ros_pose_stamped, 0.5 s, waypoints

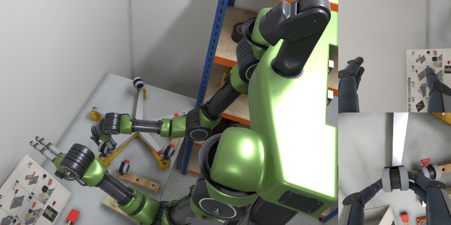R 598 -91 133, -2 1 -100, -99 13 2, 40, tips 0 -27 144, 12 30 146, -12 30 146. L 643 172 430, 87 -23 -43, -42 11 -90, 126, tips 0 75 145, 12 -74 147, -12 -74 147. Base. Camera 141 557 1371, 16 -60 -78, -94 -33 7
right_pose: {position: {x: 0.5983, y: -0.0907, z: 0.1332}, orientation: {x: 0.661, y: -0.750, z: -0.010, w: 0.006}}
right_gripper: {position: 0.0403}
right_thumb: {thumb_x: 0.0000, thumb_y: -0.0270, thumb_z: 0.1440}
right_index: {index_x: 0.0115, index_y: 0.0302, index_z: 0.1465}
right_middle: {middle_x: -0.0115, middle_y: 0.0304, middle_z: 0.1462}
left_pose: {position: {x: 0.6431, y: 0.1722, z: 0.4302}, orientation: {x: -0.514, y: 0.671, z: -0.424, w: 0.324}}
left_gripper: {position: 0.1261}
left_thumb: {thumb_x: 0.0000, thumb_y: 0.0752, thumb_z: 0.1454}
left_index: {index_x: 0.0115, index_y: -0.0741, index_z: 0.1465}
left_middle: {middle_x: -0.0115, middle_y: -0.0741, middle_z: 0.1465}
base: {forward: 0.0000, left: 0.0000, turn_left: 0.000}

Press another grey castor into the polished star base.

right_pose: {position: {x: 0.5982, y: -0.0906, z: 0.1444}, orientation: {x: 0.661, y: -0.751, z: -0.010, w: 0.005}}
right_gripper: {position: 0.0489}
right_thumb: {thumb_x: 0.0000, thumb_y: -0.0321, thumb_z: 0.1435}
right_index: {index_x: 0.0115, index_y: 0.0350, index_z: 0.1463}
right_middle: {middle_x: -0.0115, middle_y: 0.0353, middle_z: 0.1461}
left_pose: {position: {x: 0.6423, y: 0.1721, z: 0.4302}, orientation: {x: -0.514, y: 0.672, z: -0.423, w: 0.325}}
base: {forward: 0.0001, left: 0.0000, turn_left: 0.000}
